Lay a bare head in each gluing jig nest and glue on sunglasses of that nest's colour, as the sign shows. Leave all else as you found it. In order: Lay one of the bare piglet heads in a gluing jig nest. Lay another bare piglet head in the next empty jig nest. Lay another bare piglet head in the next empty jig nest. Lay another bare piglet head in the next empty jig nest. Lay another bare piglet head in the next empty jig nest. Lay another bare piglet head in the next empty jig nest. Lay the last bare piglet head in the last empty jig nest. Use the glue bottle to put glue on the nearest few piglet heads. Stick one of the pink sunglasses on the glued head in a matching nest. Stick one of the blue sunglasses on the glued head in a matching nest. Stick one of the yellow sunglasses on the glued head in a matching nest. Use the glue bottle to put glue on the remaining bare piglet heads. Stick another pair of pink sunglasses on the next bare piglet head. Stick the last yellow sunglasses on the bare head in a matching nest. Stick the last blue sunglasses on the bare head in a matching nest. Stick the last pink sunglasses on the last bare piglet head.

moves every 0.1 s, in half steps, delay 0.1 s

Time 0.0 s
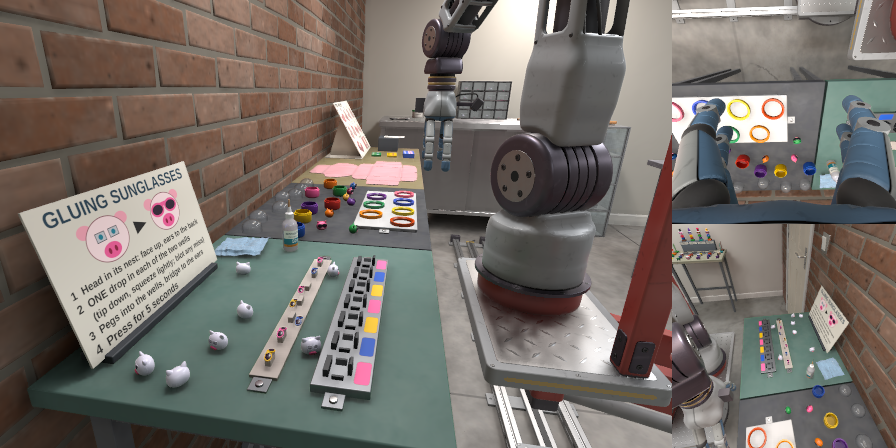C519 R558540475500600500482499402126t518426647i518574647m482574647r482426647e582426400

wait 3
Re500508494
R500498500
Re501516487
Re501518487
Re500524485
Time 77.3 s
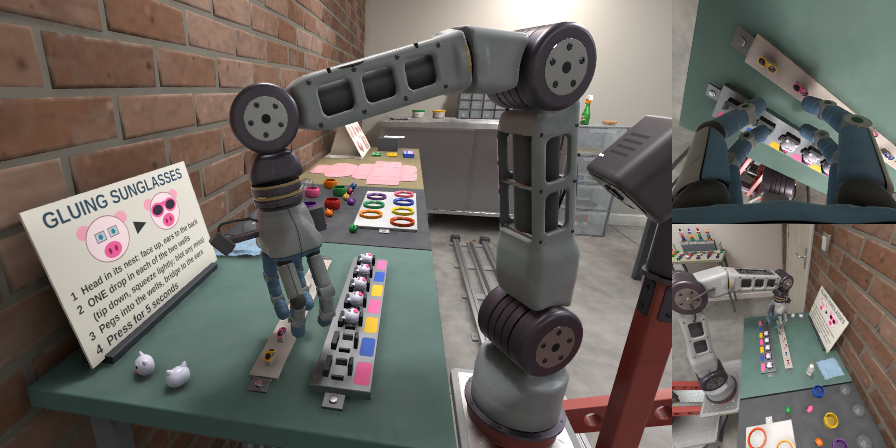C519 R491573363517598496455512589038t518473647i518528647m482527647r482473647e567495393

R436496449477388510500
R437500453477388510500
R437500458479388511500
R436502460479388511500
R437504462478390513500
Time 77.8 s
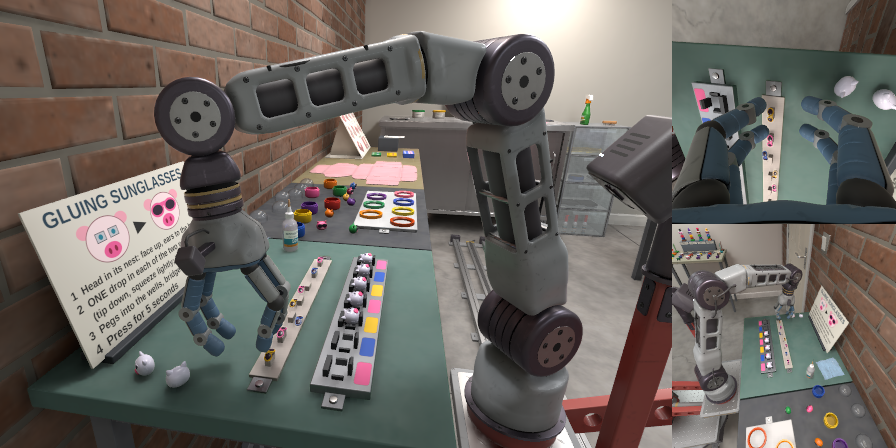C519 R475572350516598492402516508038t518473647i518527647m482527647r482473647e552500386

R438510467480394513500
R450510474483414510500
R468510483489444506500
R485508494494474504500
hold
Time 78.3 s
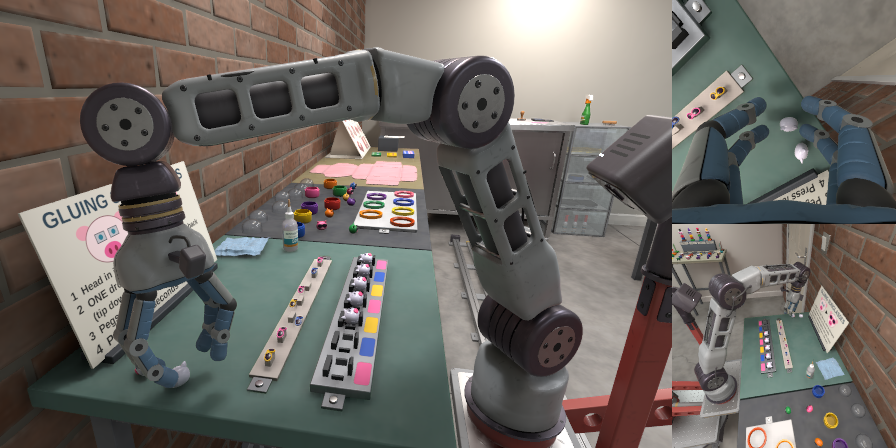C519 R460574341515598488432502427038t518473647i518527647m482527647r482473647e539506381

R500500500500498500500
hold
hold
R500510500
R500520500
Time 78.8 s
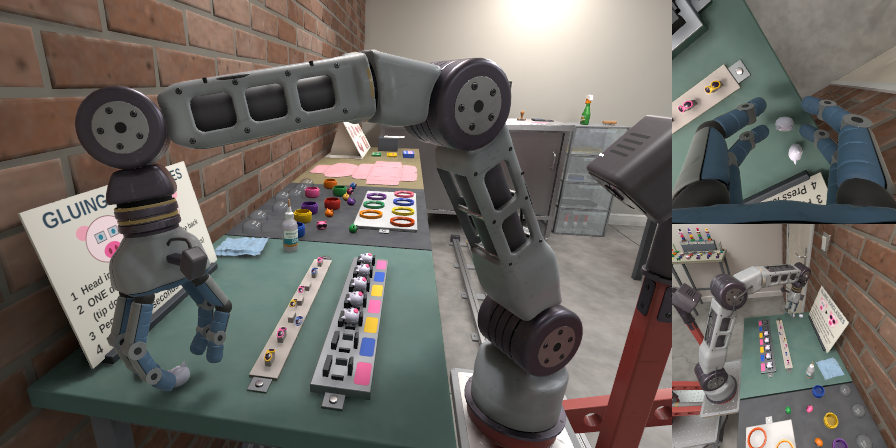C519 R459574340515598488435501424038t518473647i518527647m482527647r482473647e538506381

R500528500
R500528500t500503500i500498500m500498500r500502500
R500520500t500506500i500494500m500494500r500505500
R500510500t500509500i500491500m500491500r500508500
R500504500t500506500i500489500m500494500r500510500
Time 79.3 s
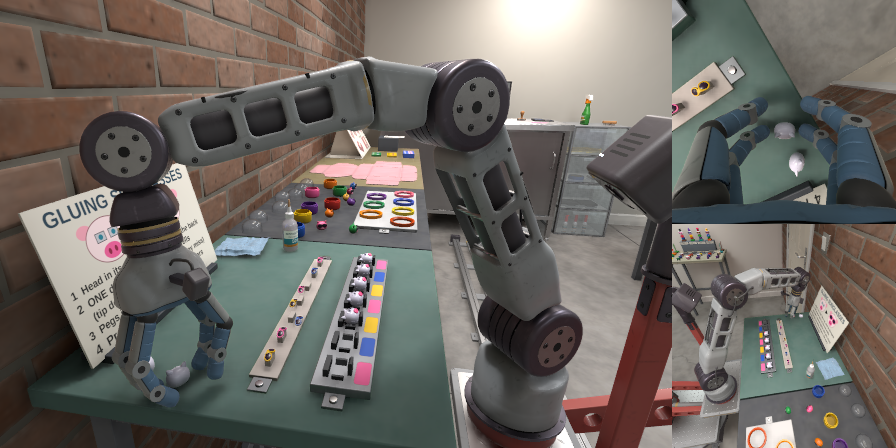C519 R459580340515598488435501424034t518476647i518526647m482525647r482475646e538507381

Rt500506500i500495500m500494500r500505500
Rt500502499i500499499m500498499r500501499
Rt500504498i500496498m500492497r500506498
Rt500505498i500493497m500489496r500510497
Ri500493498r500510497
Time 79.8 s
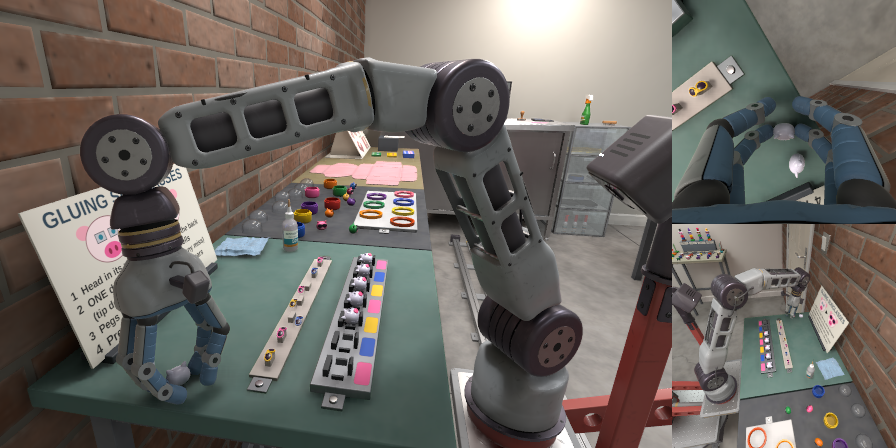C519 R459580340515598488435501424017t518484646i518517646m482520647r482479647e538507381

Rt500503499
hold
R500498500
R500492500499502502500
R499480508499512502500
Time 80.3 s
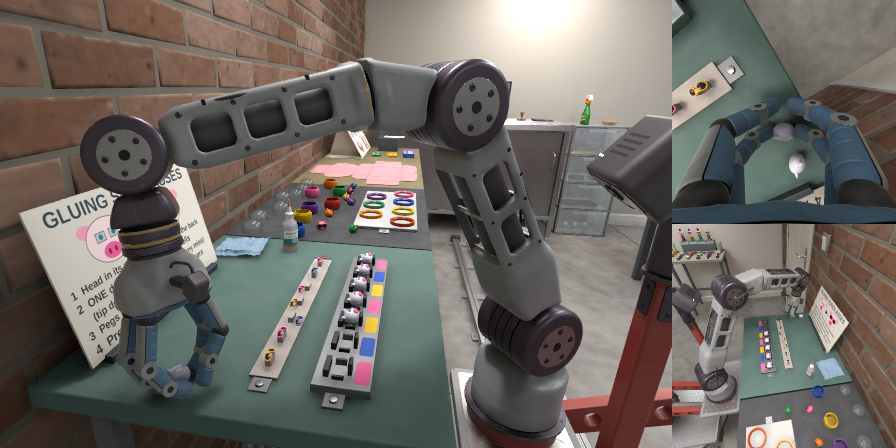C519 R459580340515598488435501424005t518489644i518510644m482519646r482480647e538507381

R500468517500528504500
R497474535500558504500
R492486553500586504500
R486500568499604502500
R487506570498606499500
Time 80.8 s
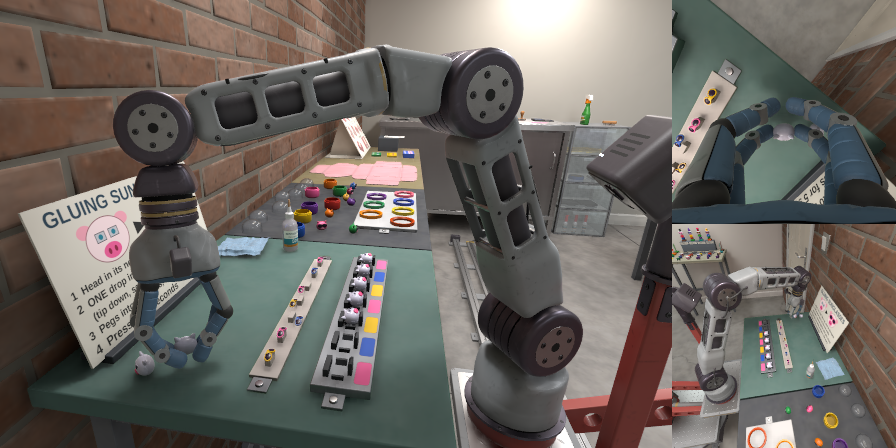C519 R458575348505598484408498462005t518489644i518510644m482519646r482480647e543503385

R490518558497588497500
R493526540498560495500
R495526519499532497500t500497501i500503501m500493498r500506498
R499514508t500491502i500510502m500501499r500500499
R500504500t500486502i500515502m500507500r500494500
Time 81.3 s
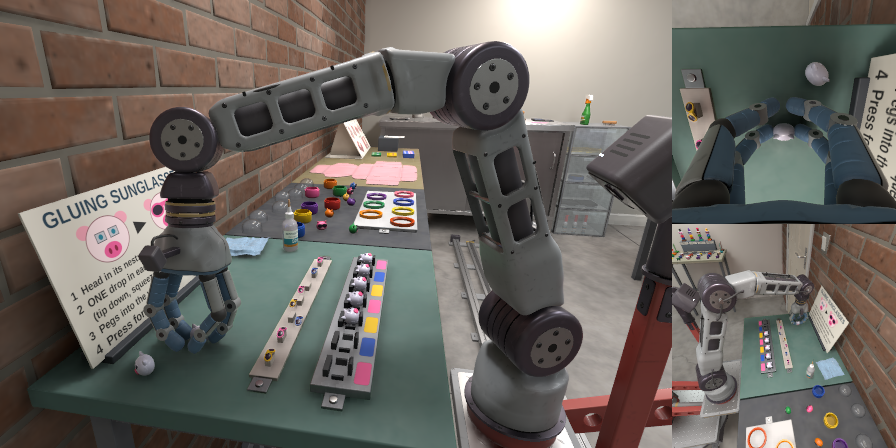C519 R455580359498598481401501517006t518489645i518510644m482519646r482480647e547501391

R500502500t500487501i500514502m500508500r500493500
Rm500507500
Rm500503500
Rr500499500
R500498500498500499500
R501496503491498496500
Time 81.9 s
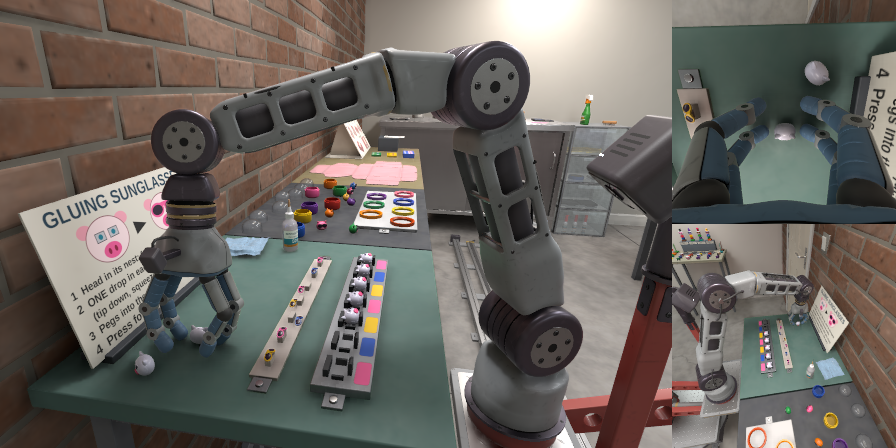C519 R455580359497598481402501518037t518473646i518526647m482527646r482473647e548501391

R500494504478496496500
R501492509461492495500
R499490513446490496500
R500492515436492498500
R500496515432494503500
